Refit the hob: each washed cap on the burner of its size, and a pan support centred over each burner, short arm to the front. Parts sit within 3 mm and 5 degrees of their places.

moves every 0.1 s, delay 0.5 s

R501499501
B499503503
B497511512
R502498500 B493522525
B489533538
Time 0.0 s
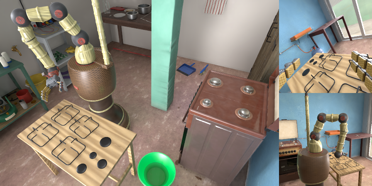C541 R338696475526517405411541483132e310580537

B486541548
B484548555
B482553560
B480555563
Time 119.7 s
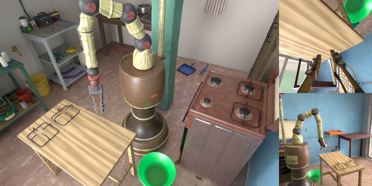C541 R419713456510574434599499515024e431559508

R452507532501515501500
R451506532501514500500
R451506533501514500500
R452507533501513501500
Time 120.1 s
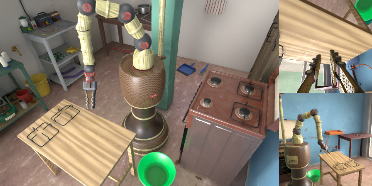C541 R399717470495575434600500492024e424562520

R452507533501512501500
R453507532501512501500
R457509529501510501500
R465512524501508500500
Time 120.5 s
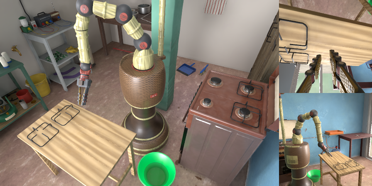C541 R378720485481575437596499471024e419566530

R477514515501506500500
R489514508501505501500
R497509502
hold
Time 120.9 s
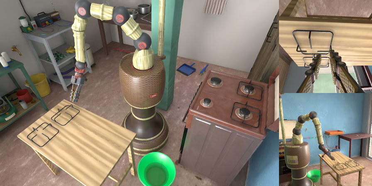C541 R358724499471575441589500455024e413571538

hold
R501498499500500500500
hold
hold
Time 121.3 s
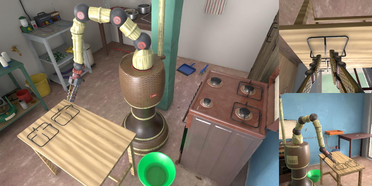C541 R350730505466576444586500448024e409578542

hold
hold
R503498500
R504498499
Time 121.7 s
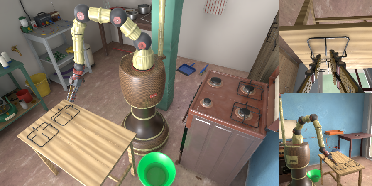C541 R349730505466576444586500448024e409579542

hold
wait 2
R499510496
R497521493
R496527491
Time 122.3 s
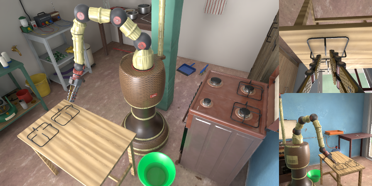C541 R350730505466576444586500448024e409579542

R496524493
R498517495
R500510496
R501503498
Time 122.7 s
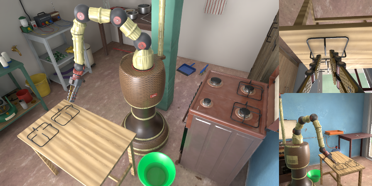C541 R350732504466575444586500448024e408580541

hold
hold
R500499500500500501476
hold
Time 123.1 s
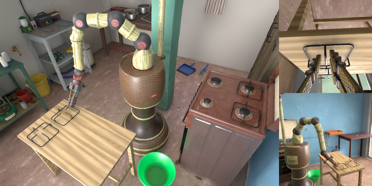C541 R348742501466576444586500448024e404590539

R501499499500500500500
hold
hold
hold
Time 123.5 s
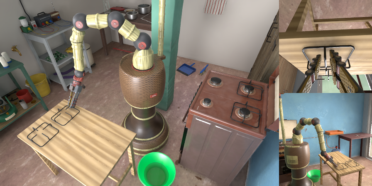C541 R348744501466576444586500448024e404591539

R501498500
hold
hold
hold
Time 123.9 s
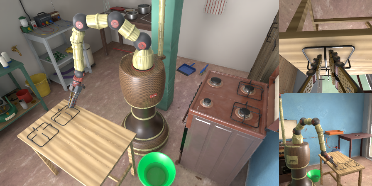C541 R348744501466575444586501448016e403591539

R501498500
hold
hold
R501488500
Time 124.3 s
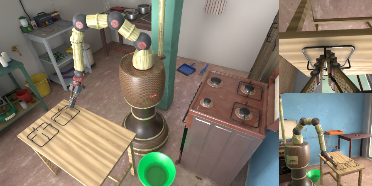C541 R348744501466575444586500448005e403591539

R501477499
R502462498500501501500
R507456496
R519460488499502500500
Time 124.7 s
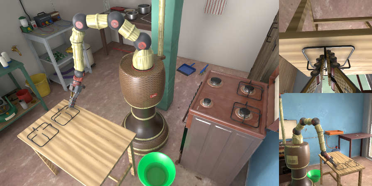C541 R348744501466575444586500448005e403591539

R533471479499503500500
R543481473499504500500
R545485472499504500500
R542489474499503500500
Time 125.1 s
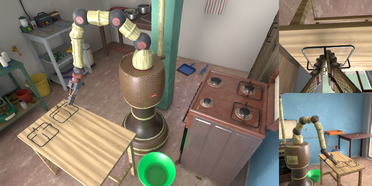C541 R348733501465576445585501447005e406584538

R537491477499502500500
R528493483
R519495489
R509496494499500500500
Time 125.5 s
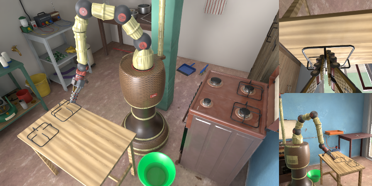C541 R362723492462576447582501443005e416570532

hold
hold
hold
hold
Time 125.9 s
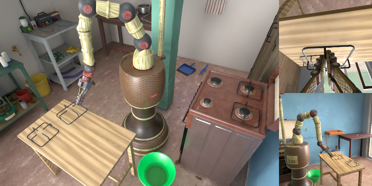C541 R376720483460576448580501440005e424565523

R512495493
R525493485499501501500
R538490477499502501500
R545489473500502500500
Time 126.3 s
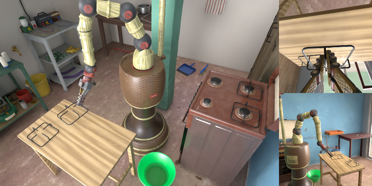C541 R377720482461576448580500440005e425564522

R548488471
R548488470499500500500
R548488470
R548488470
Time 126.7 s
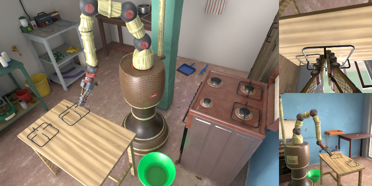C541 R383718478459575448579501439005e428563519

R549489471
R549489471
R549488471
R549487471499498500500
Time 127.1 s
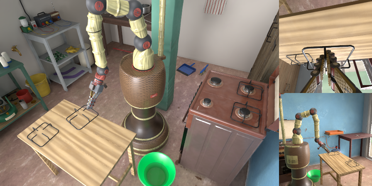C541 R403714465458575450578501437005e441558507

R549488473
R549488473499497499500
R550488475
R550487475499497500500
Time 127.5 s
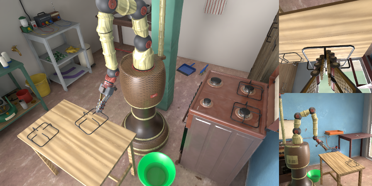C541 R423710452458575449578501437005e457554495

R552488478
R553488480499498500500
R554488483499498499500
R554488486499497499500
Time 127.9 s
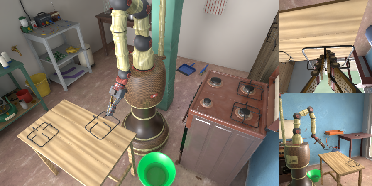C541 R444705439459576449579501439005e475550487

R555488489499497500500
R555487491
R556487494499498500500
R556488497499497499500
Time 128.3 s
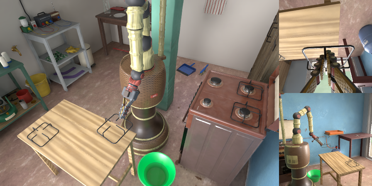C541 R467701430460576448580501440005e494546483

R556488500
R555487503499498500500
R555488506499498500500
R555489508
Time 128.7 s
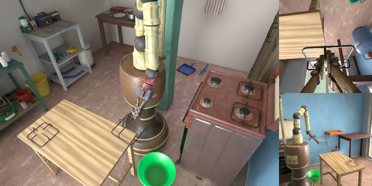C541 R490697425461575447582501442005e510543484

R554490511500498499500
R554491515500497499500
R553493518
R551494520499498500500
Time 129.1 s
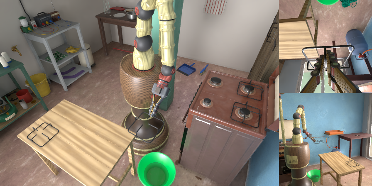C541 R515692425463575446583501444005e525539488

R550495522499498500500
R550495524500498500500
R548495527500498500500
R548494529
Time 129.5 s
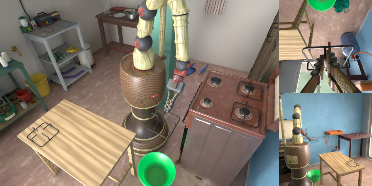C541 R538689431465576445584500447005e537538494

R546495531500498499500
R546495531
R545495531
R546494531499499500500
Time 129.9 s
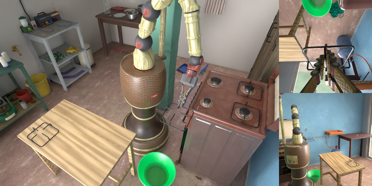C541 R561688441465575444586501448005e549538502

R546495531
R546495531
R546495531
R545495531
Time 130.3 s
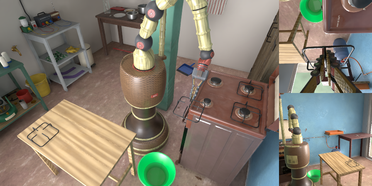C541 R581686455467576443587500450005e559540511

R542496529500501499500
R537498525
R526502517
R515505510499501500500
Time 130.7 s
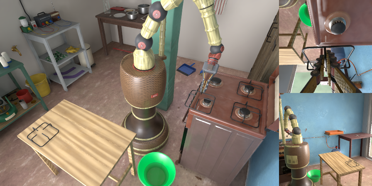C541 R601685469467575443587501451005e568543520

R507503504
hold
hold
R498498499
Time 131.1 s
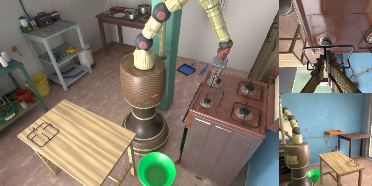C541 R619684481467576444586500449005e576548527

hold
hold
R498498500
R496498501
